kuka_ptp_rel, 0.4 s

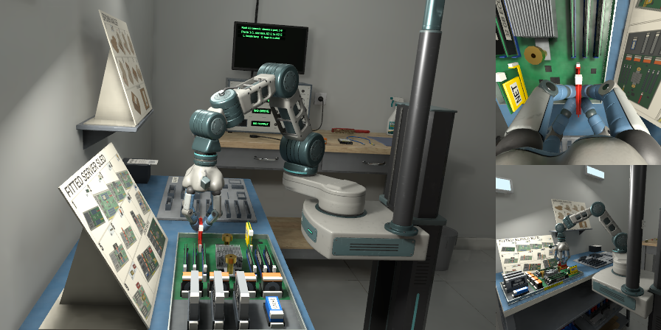R joints 50 -91 29 91 1 58 85, 489 158 68, 2 1 -100, 72 -70 1, 12, tips 0 -15 156, 16 0 157, 0 16 156, -16 0 156. Torso joints 568. Base. Camera 513 1277 486, -12 -97 -22, -99 11 7

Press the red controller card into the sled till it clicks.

PTP_REL {A1 -0.07, A2 0.17, A3 2.30, A4 0.90, A5 -0.13, A6 -3.13, A7 0.03}
GRIP(0.0)
